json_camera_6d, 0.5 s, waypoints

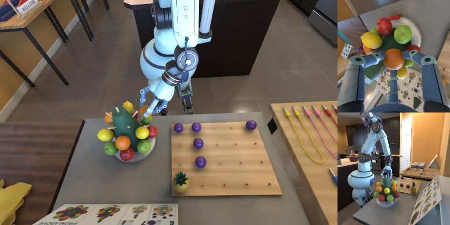R -85 -12 644, -56 66 50, 67 71 -21, 44, tips 0 -30 146, 26 15 146, -26 15 146. Base. Camera 1426, -7 -60 -80
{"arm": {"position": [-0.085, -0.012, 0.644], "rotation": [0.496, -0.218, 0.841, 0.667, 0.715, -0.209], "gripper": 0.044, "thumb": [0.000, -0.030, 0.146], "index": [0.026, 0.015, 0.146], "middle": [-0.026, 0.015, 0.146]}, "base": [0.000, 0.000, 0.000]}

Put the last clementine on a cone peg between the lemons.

{"arm": {"position": [-0.092, -0.002, 0.650], "rotation": [0.496, -0.217, 0.841, 0.668, 0.714, -0.210], "gripper": 0.029, "thumb": [0.000, -0.018, 0.142], "index": [0.011, 0.005, 0.140], "middle": [-0.013, 0.007, 0.141]}, "base": [0.000, 0.000, 0.000]}
